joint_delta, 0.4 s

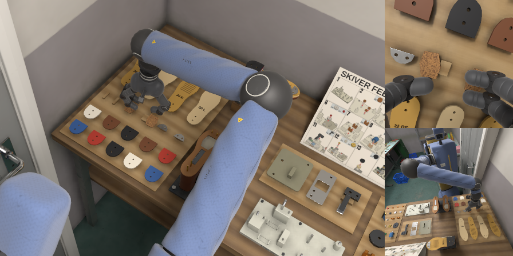R joints 116 15 -119 93 -62 23 79, 815 21 61, 2 8 -100, 1 100 8, 40, tips 0 -32 159, 15 30 160, -15 30 160. Torso joints 500. Base. Camera -167 -329 1384, 58 10 -81, 28 -96 8

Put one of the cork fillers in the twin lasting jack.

R482431512427447521612500t500500500i500500499m500500500 B500500500
